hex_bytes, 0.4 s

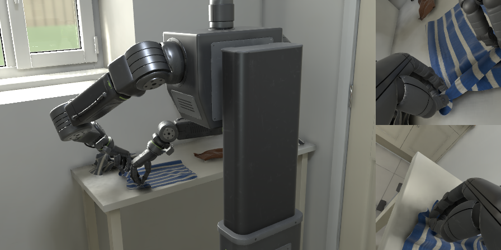R -181 594 1310, -4 100 -1, -97 -4 -24, 0, tips 14 39 102, 18 49 105, 4 49 105, -11 47 103, -23 47 92. L -262 596 1412, 3 100 2, -76 4 -64, 0, tips 14 -37 102, 19 -50 106, 4 -48 105, -11 -43 102, -23 -45 92. Base. Camera 1420, -1 29 96, 100 3 0

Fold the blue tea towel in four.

80E805831800800800FFF7FD7DD81980581580E8008008008097EF8007FF7EF8007FB827843800800800FFF800800800800800800800800800800800800800800800800800800
